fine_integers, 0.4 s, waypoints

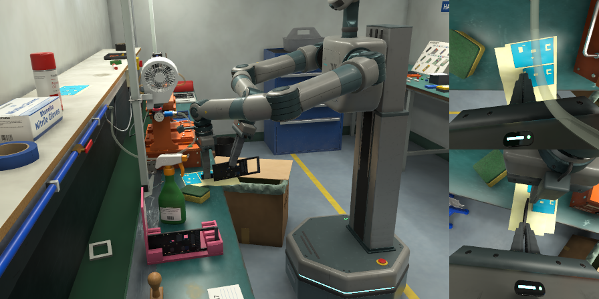R 590 226 69, 33 1 -94, 11 -99 2, 5. L 689 216 21, -3 0 -100, 14 -99 -1, 0. Base. Camera 784 1658 632, -11 -94 -33, -99 13 -3
58963,22580,6908,30879,1840,5212,515,68866,21614,2131,-31277,-2281,426,31,0,0,0

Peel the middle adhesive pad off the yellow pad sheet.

58942,22599,6688,30867,1707,5191,0,69002,20865,2924,-31284,-2307,477,81,4,-4,1
